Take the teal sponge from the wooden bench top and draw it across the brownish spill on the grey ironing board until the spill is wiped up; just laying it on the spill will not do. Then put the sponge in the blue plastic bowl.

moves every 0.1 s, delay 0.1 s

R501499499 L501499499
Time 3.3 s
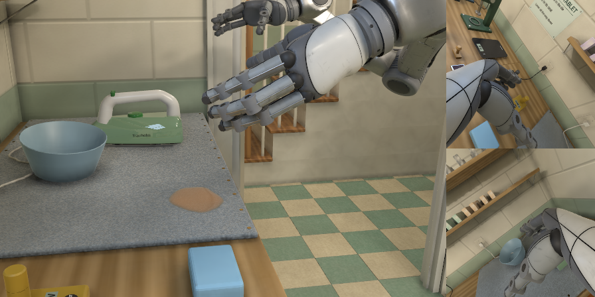C518 R509523543447536423416494555104t509490633i525612635m507613635r489613631e627557575 L504527389419536546537472588104t509510633i525388635m506387635r489387631e563489307

R501502499 L501502499
R502508499e499509500 L501509499e500510500
R502516499e499518500 L502517499e500518500
R501522499e499523499 L502523499e500523500
R501523499e500522499 L501522499e500523500
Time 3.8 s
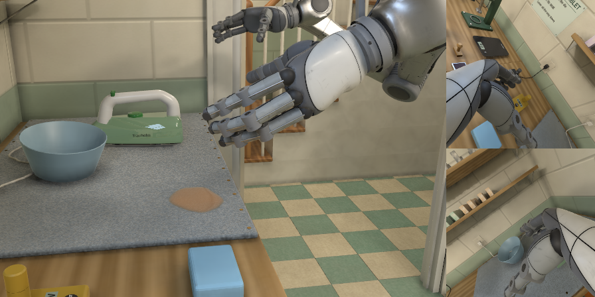C518 R509530543447536423416494555104t509490633i525612635m507613635r489613631e628564575 L504534389419536546537472588104t509510633i525388635m506387635r489387631e563496307

R501521499e500521500 L501521499e500522500
R502519499e499520500 L502520499e500521500
R502517499e498519501 L502518499e500519500
R501511499e496515504 L501512499e501515500
hold
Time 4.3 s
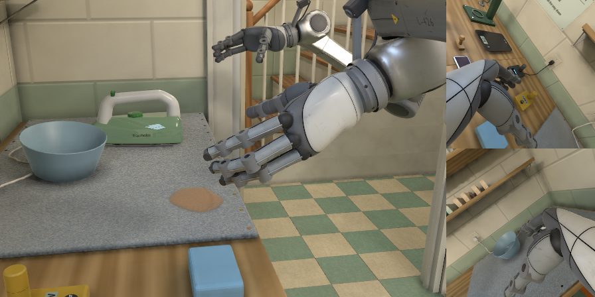C518 R509540543447536423416494555104t509490633i525612635m507613635r489613631e627575575 L504544389419536546537472588104t509510633i525388635m506387635r489387631e563506307

hold
hold
L502500499
hold
R501500496501499500500
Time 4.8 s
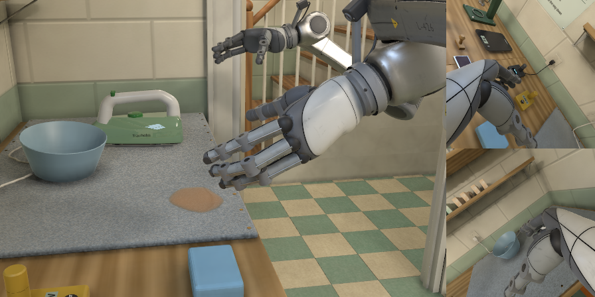C518 R509540543447536423416494555104t509490633i525612635m507613635r489613631e627575575 L504544389419536546537472588104t509510633i525388635m506387635r489387631e563506307

R500503487502498500500
R498505475504497500500m500499500r500499500
R496507462507495500500t500501500i500499500
R495510454509493499500r500499500
R494511450509492499500m500499500
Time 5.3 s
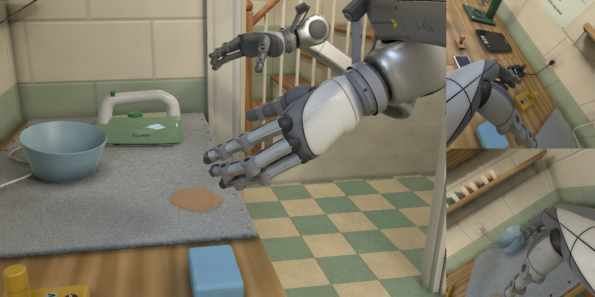C518 R507544527454544423412490547104t509491633i525611635m507612635r489612631e622574577 L504544389419536546537472589104t509510633i525388635m506387635r489387631e563506307

R494511450509492499500t500501500i500499500m500498500r500499500
R495512450509492499500e466499501
R495512449508492500500r500498500e462501498
R495512449508493500500r500499500e458501497
R495513450509493499500t500501500i500499500m500499500r500499500e454501494
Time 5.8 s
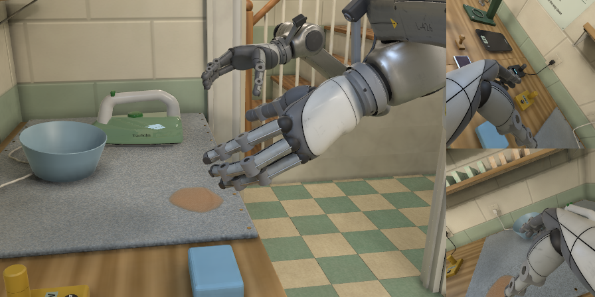C518 R504552500465556425407484532102t509492633i525610635m507610635r489610631e603573577 L504544389419536546537472589104t509510633i525388635m506387635r489387631e563507308

R495513450509493499500e452502490
R494513449509493499500t500502500i500499500m500498500r500499500e450503485
R494514450508493499500i500499500r500499500e450505480
R495514449508492499500t500502500m500499500r500498500e451507475
R495514449508493499500t500501500i500499500m500499500e452508470
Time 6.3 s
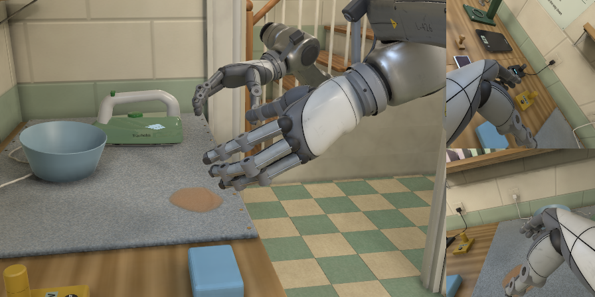C518 R501561473476568431403482517097t509495633i525608635m506608635r489609631e578576568 L504544389419536546537472589104t509510633i525388635m506387635r489387631e563506308

R495515450508493500500t500501500i500498500m500498500r500498500e455507467
R495516450508493500500e458508464
R495516450508493499500t500502500m500499500r500498500e460507461
R494516450508493499500t500501500m500499500r500499500e463506459
R494516450508494500500t500501500i500499500m500498500r500499500e467505458
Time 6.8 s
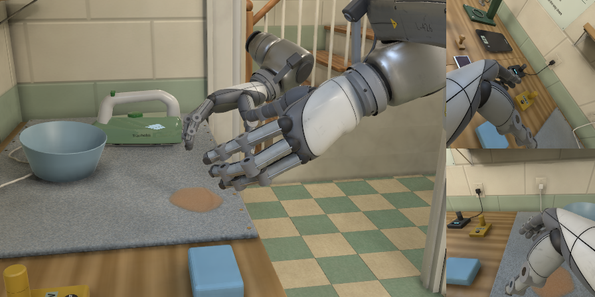C518 R498571446485578439402482501093t510497633i525606635m506606635r489606631e556580548 L504544389418536546537472589104t509510633i525388635m506387635r489387631e563506308

R495517450508494500500r500499500e470504457
R495517451507494499500t500502500m500499500r500498500e473502457
R495517452507494499500t500501500i500499500m500499500e476501458
R496516456506494500500t500501500e480500462
R497512466505496500500i500499500e486499470
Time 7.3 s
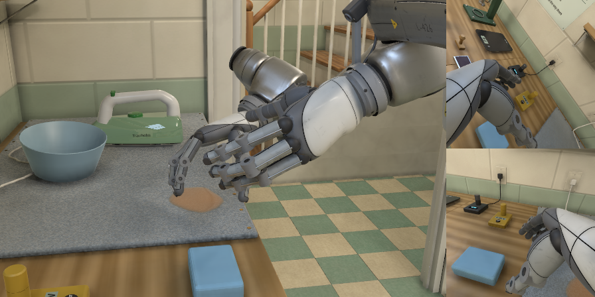C518 R495581420492586449402484488090t510498634i525604635m506604635r489605631e542581526 L504544388419536546537472588104t509510633i525388635m506387635r489387631e563506308

R498507479503497500500e492499480
R500502491
hold
hold
hold
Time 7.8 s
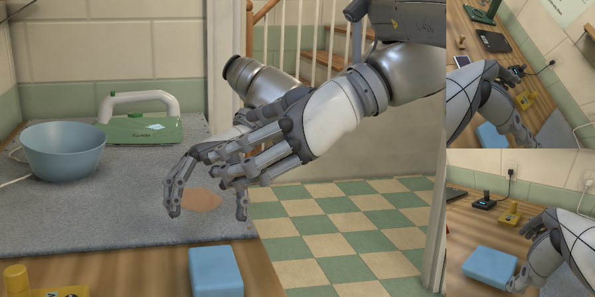C518 R495583415493587451402484485089t510498634i525604635m506604635r489605631e540581521 L504544388419536546537472588104t509510633i525388635m506387635r489387631e563506307

hold
hold
R502499501
hold
hold
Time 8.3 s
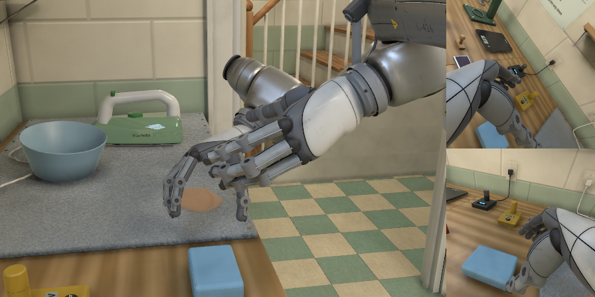C518 R495583415493587451402484485089t510498634i525604635m506604635r489605631e541581521 L504544388419536546537472588104t509510633i525388635m506387635r489387631e563506307

hold
R502504493t500502500i500499500r500498500
R503511485t500508501i500496501m500498500r500496500
R504518477500501500500t500502500i500498500r500499500
R504523473t500502500i500497500m500496500r500497500
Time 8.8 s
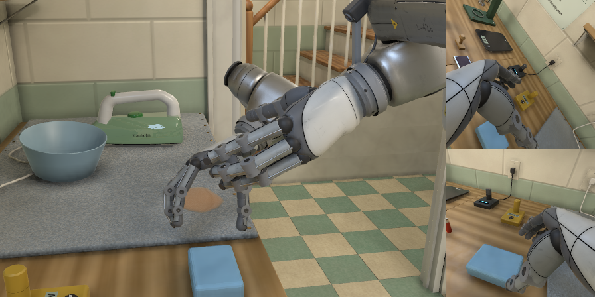C518 R496588409493587451402484485083t511503634i524601636m506603635r489602631e541583516 L504544388419536546537472588104t509510633i525388635m506387635r489387631e563506307

R504522476t500507500i500497500m500498500e506512479
R504520483t500501500i501500500r500499500e507511485
R503518490t500502500i500497500m500497500r500497500
R502515494t501503500i500494500m500493500r500493500e502501497
R501508497t501508500i500491500m500490500r500490500e499498499
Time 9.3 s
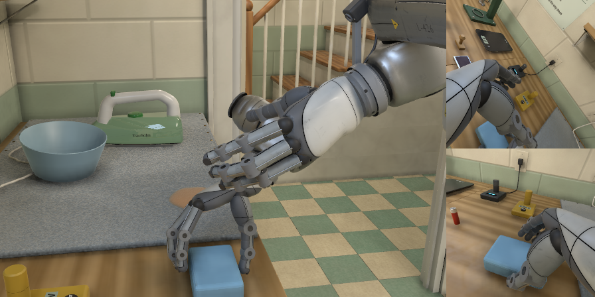C518 R497599400493587452402485486074t511506634i525596636m506598635r489597631e544587510 L504544388419536546537472588104t509510633i525388635m506387635r489387631e563506307

Rt502510500i500490500m500489500r500489500
R501499501t502510500i500489500m500489500r500489500
Rt502510500i500489500m500489500r500489500
Rt500503500i500498500m500499500r500496500
Rt502522497i499489498m500495499r500496500
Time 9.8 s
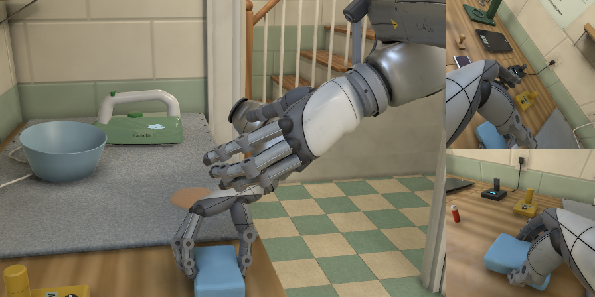C518 R497600399493587451402484486056t512512634i525585636m506585636r489584631e544587510 L504544388419536546537472588104t509510633i525388635m506387635r489387631e563506307

R499491504t504540490i498480495m500489497
R497481508t505547485i498474494m500485496r500495500
R492475518t504541485i498476494m500484496r500492500
R488474528500498500500t502529489i499480495m500487497r500489500
R482481539500497500500t501518494i499485496m500490498r500489499e495485533
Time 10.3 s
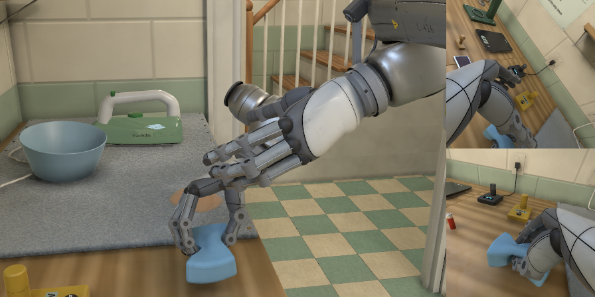C518 R493590407493587451402484485021t517537631i524573634m507575634r489580632e540582516 L504544388419536546537472588104t509510633i525388635m506387635r489387631e563506307

R479492546500496500500t500511497i500489498m500493499r500494498e503487541
R477501549500495500500t499506499i500493499m500495500r500495498e507487544
R477503549500495500500t499504500i500495500r500497499e508486543
R481504541500496500500t500504500i500496500m500496500r500499500e508488534
R487502529t500505499e506491523
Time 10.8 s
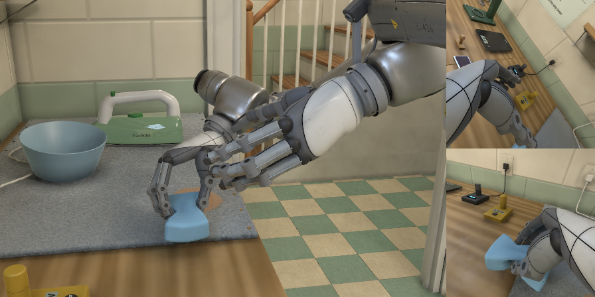C518 R481590431497587451404484477032t514526634i525574636m507574635r489577632e543575538 L504544389419536546537472588104t509510633i525388635m506387635r489387631e563506307

R493501516500499500500t501506499i500496500m499497500e503495511
Rt501507499i500496499
Rt501508499i500497499
Rt501508499r500498499
hold
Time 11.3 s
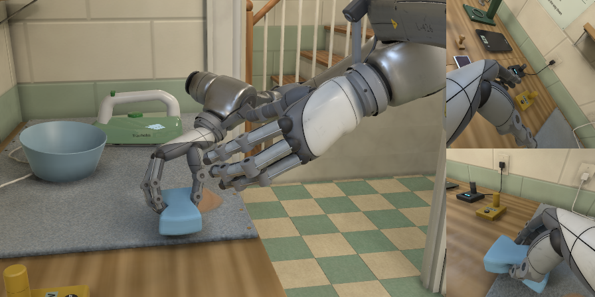C518 R479590435498587451404484476039t513520635i525575636m506575636r488578632e544573541 L504544388419536546537472588104t509510633i525388635m506387635r489387631e563506307

R501499501t501508499r500499499
R501502503
R500509509m500497499r500499500
R499514516r501500500
R498514523
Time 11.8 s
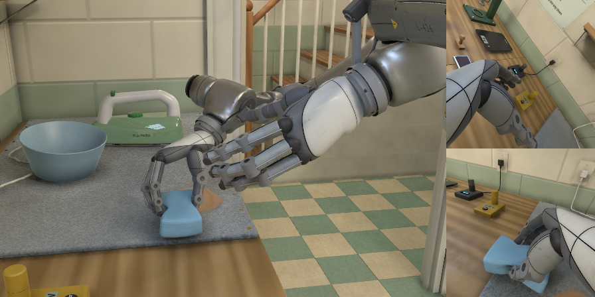C518 R479594439498588452404484476041t513518635i525575636m506575636r489580632e546574544 L504544388419536546537472588104t509510633i525388635m506387635r489387631e563506307

R497512529r500499500
R495506537r499499500e515493524
R495502544e516490527
R494501547i499496499e516487528
R494501547e516486526
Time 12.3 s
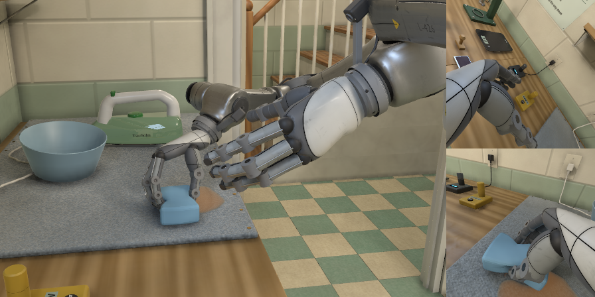C518 R476597458498587451404484476041t513519635i525576636m506576636r489581632e554569558 L504544388419536546537472588104t509510633i525388635m506387635r489387631e564506307

R494501546e516486524
R496501543e516488521
R500501538
R508501529
R520501517
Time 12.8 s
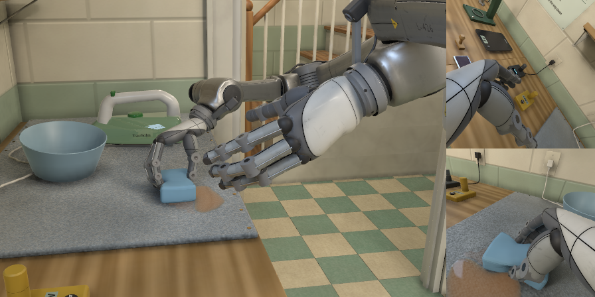C518 R475597479498587451404484476042t513519635i525577636m506576636r488581632e564563570 L504544389419536546537472588104t509510633i525388635m506387635r489387631e563506307

R527500504r500499499
R525500490
R518501476r500499500
R512501462r501500500
R509500454e481521475
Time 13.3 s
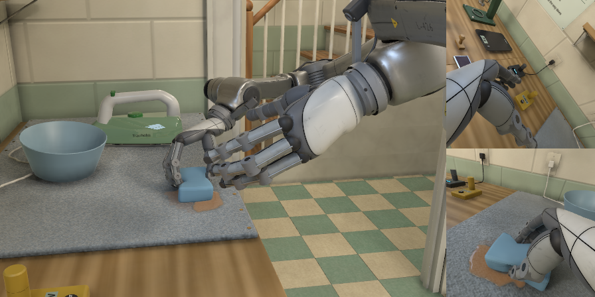C518 R485597473497587451404484476041t513519635i525577636m506576636r489582631e566564570 L504544389419536546537472588104t509510633i525388635m506387635r489387631e563506308

R508500453e481523471
R511500460
R519500473r499500500
R525500487
R527500501
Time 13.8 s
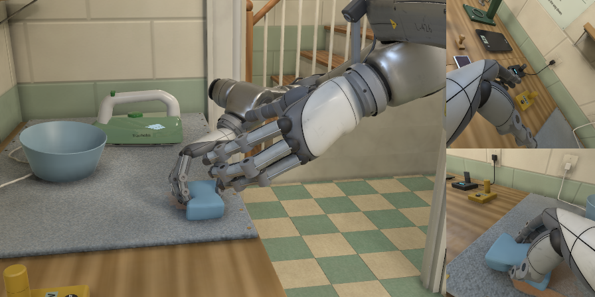C518 R492597456497587451404484476041t513519635i525577636m506577636r489583631e562572561 L504544388419536546537472588104t509510633i525388635m506387635r489387631e563506307

R522500513
R511501527
R501501538e519481525
R496501543e519477526
R495500545e518474525
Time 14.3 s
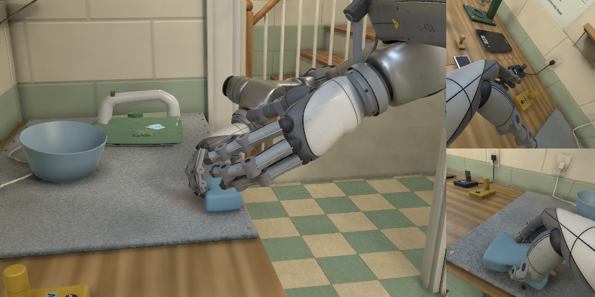C518 R496597471498587451404484476042t513519635i525577636m506577637r488584632e572565573 L504544388419536546537472588104t509510633i525388635m506387635r489387631e563506307

R494500545e517473523
R493497539e513476518
R489489528
R484478518
R477466510
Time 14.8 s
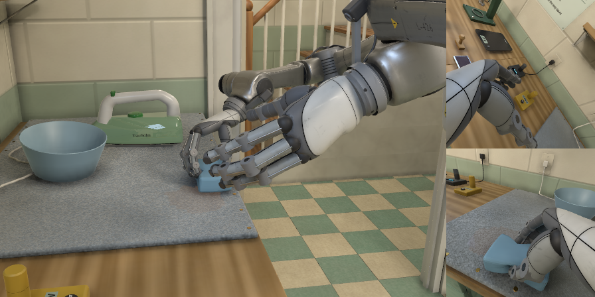C518 R490592489498587451404484476042t513519635i525577636m506577637r488584632e577552582 L504544389419536546537472588104t509510633i525388635m506387635r489387631e563506307

R472460507500501500500
R465460507500503500500
R460467509500507500500
R455477510500510500500
R452484511500512501500
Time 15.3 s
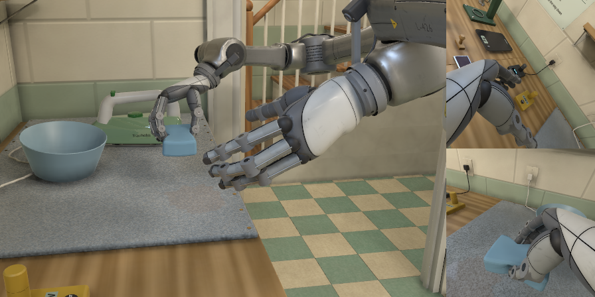C518 R470575494494587451402485484042t513519635i525577636m506577637r488584632e564545578 L504544389419536546537472588104t509510633i525388635m506387635r489387631e563506307

R450489512500514501500
R450492511500515501500
R451493511500515501500
R455493510501514501500
R465495508501511501500e478503480
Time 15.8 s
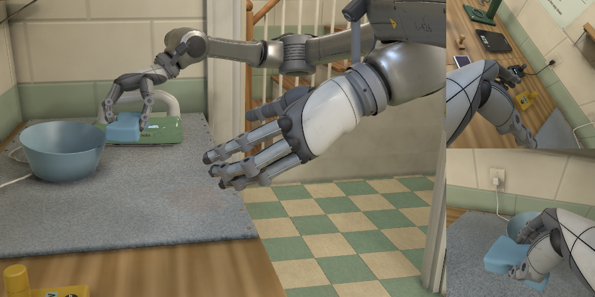C518 R442570500483587454402485509042t513519635i525577636m506577637r488584632e549544568 L504544389419536546537472589104t509510633i525388635m506387635r489387631e563506308

R478496505501508501500e485503485
R491498502e493501493
hold
hold
hold
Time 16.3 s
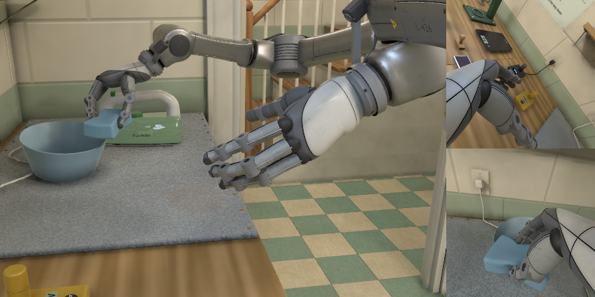C518 R435569502479587455402485516042t513519635i525577636m506577637r488584632e545545565 L504544389419536546537472588104t509510633i525388635m506387635r489387631e563506307

hold
hold
R501499498
hold
hold
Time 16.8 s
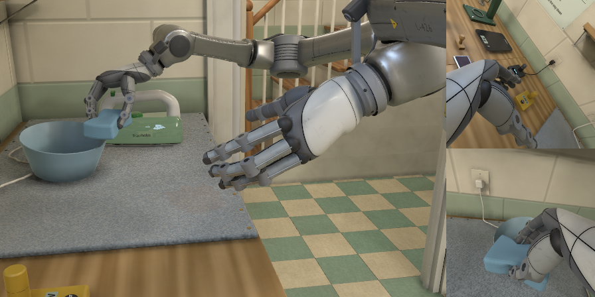C518 R435570502479587456403485516042t513519635i525577636m506577637r488584632e545545564 L504544389419536546537472588104t509510633i525388635m506387635r489387631e563506307

R495498499501503502500
R487497499502507503500
R479497499503512503500
R472496499504516504500
R469496499504517506500
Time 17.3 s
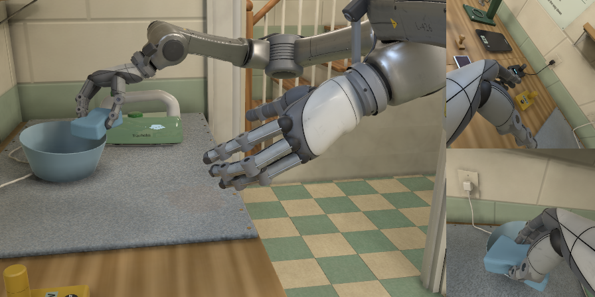C518 R426569502468587463407479531042t513519635i525577636m506577637r488584632e539544559 L504544389419536546537472589104t509510633i525388635m506387635r489387631e563506308

R469498499504517506500
R472505500504515505500
R476514501504512504500
R483527502503508503500
R490535503502505502500e495518482
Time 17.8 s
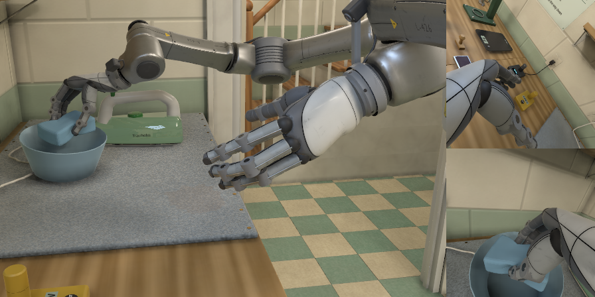C518 R411576503455586477419471550042t513519635i525577636m506577637r488584632e531546546 L504544389419536546537472588104t509510633i525388635m506387635r489387631e563506308

R495536504e499519486
R497531503e500515488
R499525502
R499518501t501508499
R500510500t500503499i500501500m500501499r500503500
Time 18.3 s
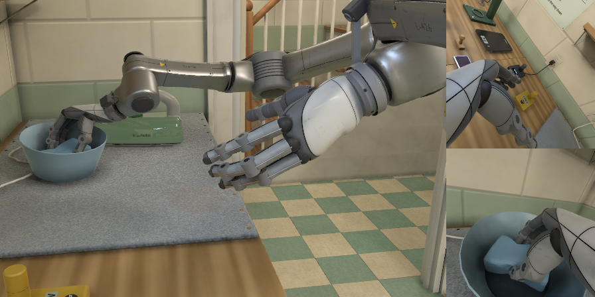C518 R408591504454586479420469551042t513519635i525577636m506577637r488584632e531553542 L504544389419536546537472588104t509510633i525388635m506387635r489387631e563506307

Rt499494500i500512501m500512500r500509500
Rt498489499i500518500m500518499r500513500
Rt498490499i500516499m500516499
Rt499492499i500511498m500510498
Rt500497499i500503499m500503499
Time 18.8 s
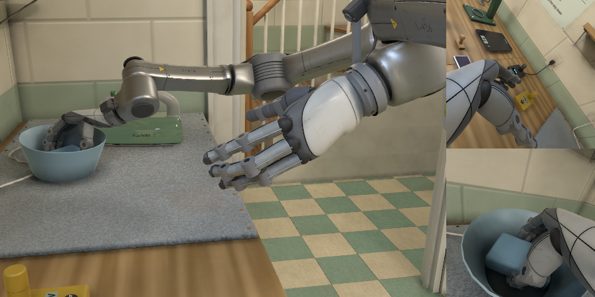C518 R408592505453586479420469552076t511505634i525597635m506597635r488597632e531554542 L504544389419536546537472588104t509510633i525388635m506387635r489387631e563506307

hold
Rt500501500m500499500
R502498500
hold
hold
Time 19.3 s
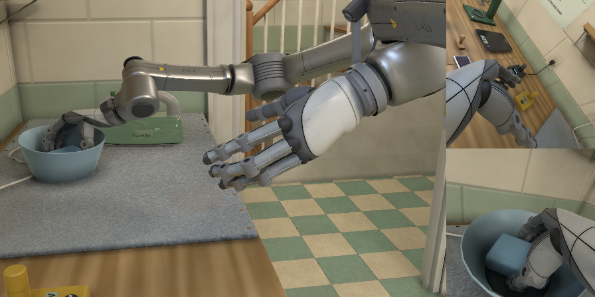C518 R408592505453586479420469552076t511505634i525597635m506597635r488597632e531554542 L504544389419536546537472588104t509510633i525388635m506387635r489387631e563506307

hold
R504489499
R506477498t500499500r500501500
R509464498
R513455496499499499500
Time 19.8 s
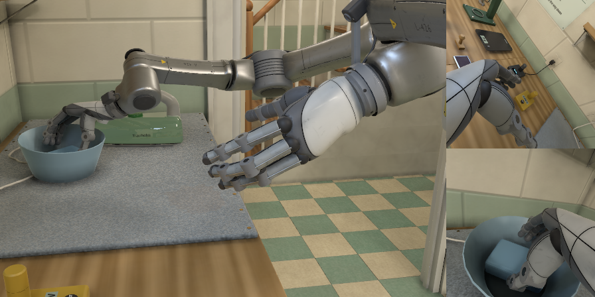C518 R410584504453586479420469552077t511505634i525597635m506597635r488598632e532550545 L504544389419536546537472588104t509510633i525388635m506387635r489387631e563506307

R518451497497499498500t499497500i500503500m500503500r500504500e501483513
R522452499494499497500t500499500i500501500m500501500r500501500e504485515
R527455501492499496500t499497500i500504500m500504500r500503500e507484518
R528458502491498495500t500499500i500501500m500501500r501500500e508485517
R524467503493498496500t499496500i500504500m500504500r500504500
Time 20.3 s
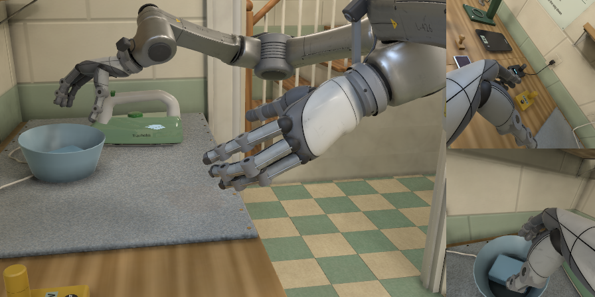C518 R422559504458585469418479553083t511502634i525601635m506601635r488601632e535542555 L504544389419536546537472588104t509510633i525388635m506387635r489387631e563506307

R517478502495499497500t499494500i500506500m500506500r500507500
R509489500t499493500i500507500m500508500r500508500
R504495499t499495500i500505500
R501498499499499499500
hold
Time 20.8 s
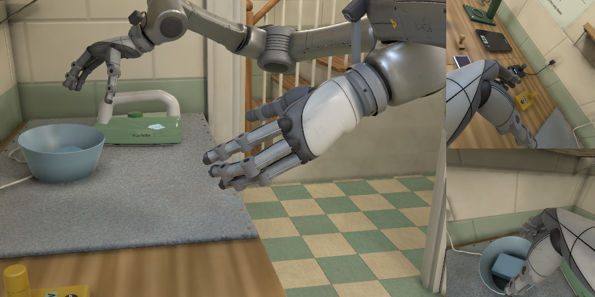C518 R427554504461585465417484553099t509494634i525609635m507609635r489609632e537539558 L504544389419536546537472588104t509510633i525388635m506387635r489387631e563506307

R502499500500500500500
hold
hold
hold
hold
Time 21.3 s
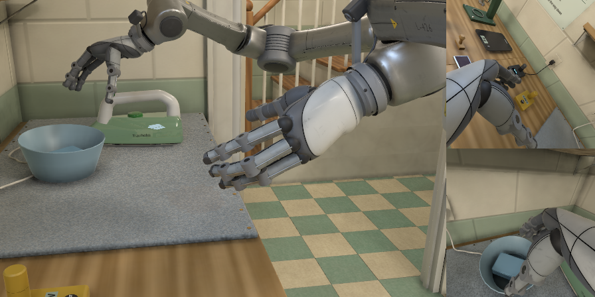C518 R427554504461585464417484553099t509493634i525609635m507609635r489609632e537539558 L504544389419536546537472588104t509510633i525388635m506387635r489387631e563506307

hold
hold
hold
hold
hold
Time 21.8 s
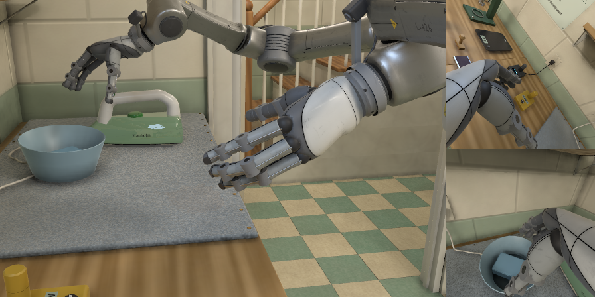C518 R427554504461585464417484553099t509493634i525609635m507609635r489609632e537539558 L504544389419536546537472588104t509510633i525388635m506387635r489387631e563506307

hold
hold
hold
hold
hold
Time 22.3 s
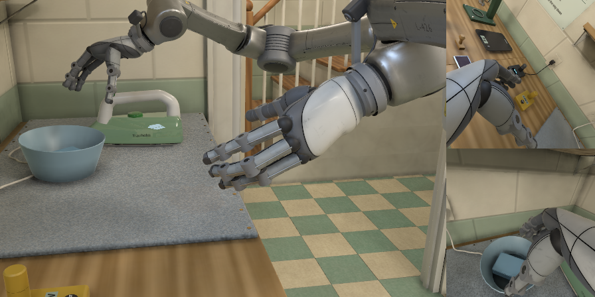C518 R427554504461585464417484553099t509493634i525609635m507609635r489609632e537539558 L504544389419536546537472588104t509510633i525388635m506387635r489387631e563506307

done
